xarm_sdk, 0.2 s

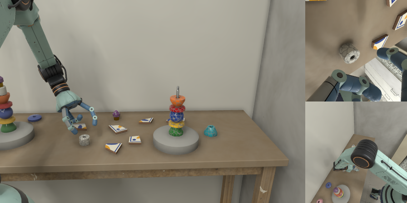R 403 -145 57, -42 -49 -77, -49 -59 64, 68, tips 0 29 102, 42 24 147, -42 24 147. Base. Camera -481 -385 514, 93 -2 -37, -2 -100 1
arm.set_servo_cartesian([402.6, -145.2, 57.3, 140.0, 0.5, -40.4])
arm.set_gripper_position(407)
arm.move_thumb(0.0, 28.9, 102.3)
arm.move_index(42.3, 24.4, 146.8)
arm.move_middle(-41.8, 24.1, 146.8)
base.move(0.0, 0.0, 0.0)

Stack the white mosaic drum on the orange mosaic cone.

arm.set_servo_cartesian([403.9, -144.5, 33.3, 140.0, 0.5, -40.4])
arm.move_index(43.0, 24.1, 147.0)
arm.move_middle(-42.2, 23.4, 147.2)
